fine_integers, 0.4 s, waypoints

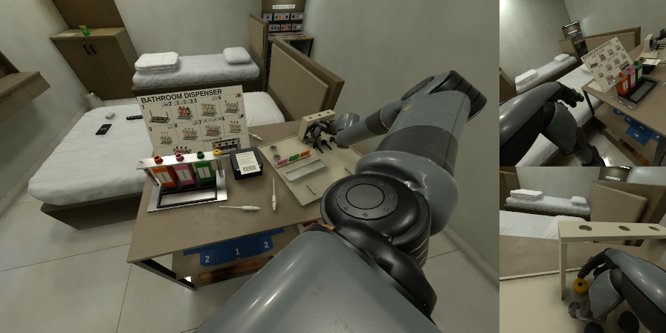R 467 -703 24, 33 33 -89, 70 -71 0, 27, tips 17 17 123, 26 77 125, 6 43 75, -13 40 67. L 617 356 304, -16 -30 -94, -68 72 -11, 96, tips 17 13 122, 29 -106 123, 6 -107 125, -18 -107 121. Base. Head -38 48. Camera 112 -48 564, 53 -41 -74, -62 -79 0
46697,-70337,2405,-26705,-10926,-6544,2704,1721,1657,12328,2626,7681,12491,560,4340,7531,-1307,3993,6706,61709,35614,30387,10311,-26680,3279,9600,1686,1268,12194,2906,-10598,12349,560,-10690,12459,-1799,-10702,12099,0,0,0,-6624,8373

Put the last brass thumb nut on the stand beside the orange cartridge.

46905,-70767,2094,-26709,-10950,-6538,2084,1711,2035,12327,2626,7181,12491,560,4342,7542,-1309,3992,6716,61740,35585,30383,10314,-26680,3271,9600,1683,1261,12196,2906,-10595,12350,560,-10687,12460,-1799,-10704,12098,0,0,-2,-6618,8373
